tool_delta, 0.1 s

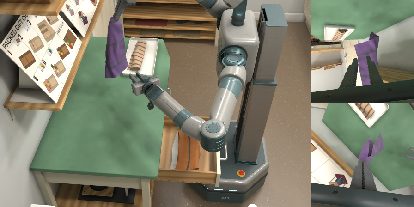R -204 937 1609, -39 91 10, 47 30 -83, 3. L -123 1174 1443, -44 26 86, -89 0 -45, 26. Base. Camera 2195, -1 69 73, 100 2 0

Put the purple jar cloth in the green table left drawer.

R502498502503502514502 L495495507499500500500 B500500500
